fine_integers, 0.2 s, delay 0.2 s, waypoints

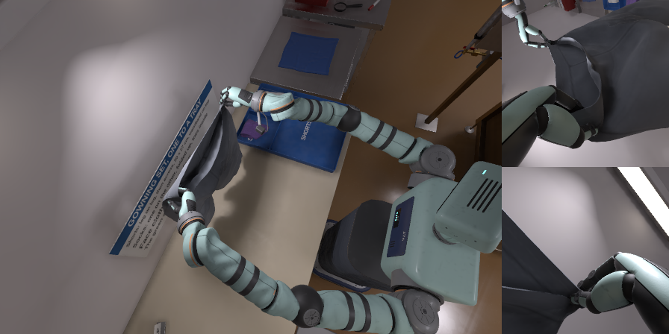R 737 -142 591, 77 -1 -64, 64 0 77, 0, tips 16 34 105, 18 41 105, 4 36 104. L 738 208 588, 90 13 -41, -14 99 0, 0, tips 15 -36 103, 18 -47 106, 5 -43 104. Base. Camera 410 261 1213, 23 -32 -92, -92 -37 -10
73661,-14242,59078,17002,16958,7897,0,1552,3375,10459,1829,4094,10515,363,3557,10410,73847,20805,58822,-1380,19855,905,0,1504,-3623,10296,1813,-4712,10561,473,-4297,10379,0,0,0

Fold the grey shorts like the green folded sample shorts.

74124,-14054,52578,16988,17018,7785,10,1919,7483,7611,1361,1180,8599,538,2326,9515,74310,20993,52322,-1488,19902,887,0,1935,-7013,7947,1528,-1943,8924,408,-3330,9727,-12,77,-1
